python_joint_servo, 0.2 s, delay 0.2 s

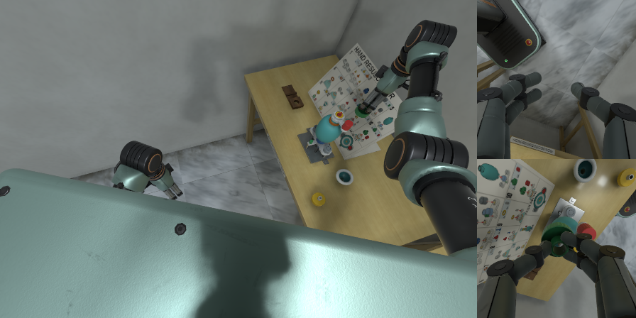R joints 52 10 49 9 -102 -156, 648 -328 1040, -2 4 -100, -86 51 4, 10, tips 0 -13 144, 12 13 146, -12 15 146. L joints -27 16 128 14 -100 -118, 271 279 918, 0 0 -100, 62 79 0, 36, tips 0 27 145, 12 -27 147, -12 -26 146. Torso joints 866. Base. Camera 112 12 1605, 41 8 -91, 20 -98 0
right.servo_j([0.905, 0.183, 0.851, 0.157, -1.782, -2.718])
right.gripper.move(0.010)
right.move_thumb(0.000, -0.013, 0.144)
right.move_index(0.012, 0.013, 0.146)
right.move_middle(-0.012, 0.015, 0.146)
left.servo_j([-0.472, 0.280, 2.238, 0.252, -1.745, -2.062])
left.gripper.move(0.036)
left.move_thumb(0.000, 0.027, 0.145)
left.move_index(0.012, -0.027, 0.147)
left.move_middle(-0.012, -0.026, 0.146)
torso.move(0.866)
base.move(0.000, 0.000, 0.000)

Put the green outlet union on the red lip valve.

right.servo_j([0.943, 0.038, 0.868, 0.028, -1.815, -2.831])
right.gripper.move(0.000)
right.move_thumb(0.000, 0.013, 0.130)
right.move_index(0.012, -0.008, 0.136)
right.move_middle(-0.012, -0.007, 0.136)
left.servo_j([-0.472, 0.277, 2.239, 0.250, -1.746, -2.063])
